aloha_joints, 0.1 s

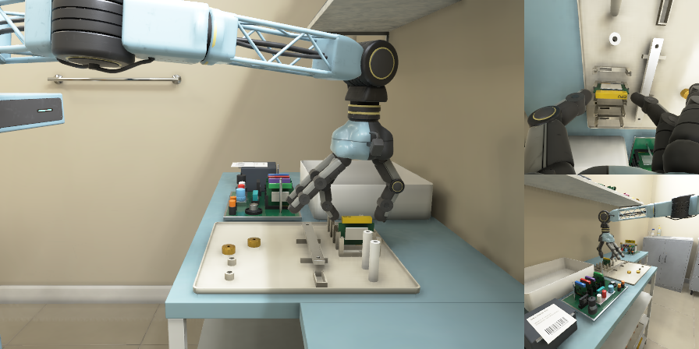R joints 31 89 82 63 95 -85 24, 918 -24 84, -2 0 -100, -99 -12 2, 68, tips 0 -47 175, 30 125 157, 0 44 178, -30 125 156. Torso joints 589. Camera 830 -856 321, -12 97 -20, 99 12 0
[0.546, 1.555, 1.435, 1.092, 1.657, -1.478, 0.419, 0.45, 0.000, -0.047, 0.175, 0.030, 0.125, 0.157, 0.000, 0.044, 0.178, -0.030, 0.125, 0.156, 0.589]

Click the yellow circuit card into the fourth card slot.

[0.544, 1.561, 1.430, 1.090, 1.653, -1.469, 0.418, 0.45, 0.000, -0.047, 0.175, 0.030, 0.125, 0.157, 0.000, 0.045, 0.178, -0.030, 0.125, 0.156, 0.589]
